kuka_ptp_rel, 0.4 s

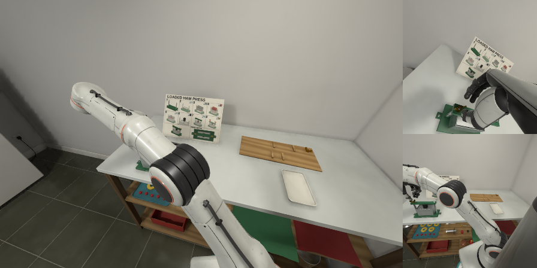R joints -50 37 49 -69 105 48, 610 451 192, 0 1 -100, 86 -52 0, 28, tips 21 42 176, 34 91 178, 9 91 178, -14 58 92, -31 56 83. Torso joints 403. Base. Camera 29 155 625, 81 -4 -59, -5 -100 0

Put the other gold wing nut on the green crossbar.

PTP_REL {A1 5.67, A2 -12.75, A3 19.43, A4 4.13, A5 -9.60, A6 5.99}
SET_index({index_x 0.1, index_y 1.2, index_z -0.1})
SET_ring({ring_x 0.0, ring_y -1.1, ring_z 0.9})
SET_little({little_x 0.1, little_y 0.0, little_z 1.0})
